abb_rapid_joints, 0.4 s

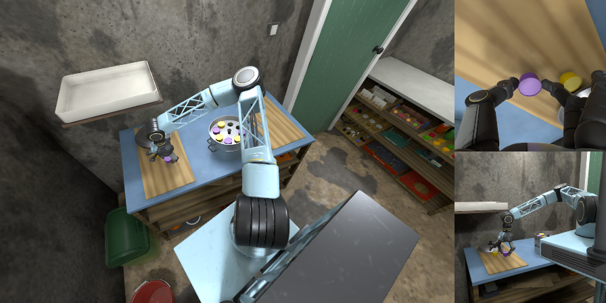R joints 42 77 69 112 -94 63 42, 695 69 60, 14 -1 -99, 87 47 12, 42, tips 0 -34 176, 30 118 163, 0 31 178, -30 117 163. Torso joints 551. Camera -1 158 924, 48 -37 -80, -61 -79 0
MoveAbsJ [42.4,77.1,69.2,112.5,-93.9,63.4,42.3], vmax, fine, tool0;
g_MoveTo 42.2;
Set_thumb [0.0,-34.4,175.7];
Set_index [30.3,117.6,162.8];
Set_middle [0.0,31.0,177.7];
Set_ring [-30.3,116.7,163.4];
Set_torso [550.9];

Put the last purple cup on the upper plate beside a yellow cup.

MoveAbsJ [50.3,71.9,75.1,116.5,-87.6,65.6,36.9], vmax, fine, tool0;
g_MoveTo 27.6;
Set_thumb [0.0,-32.2,175.1];
Set_index [30.3,111.6,166.9];
Set_middle [0.0,27.3,176.6];
Set_ring [-30.3,113.9,165.2];
Set_torso [551.8];
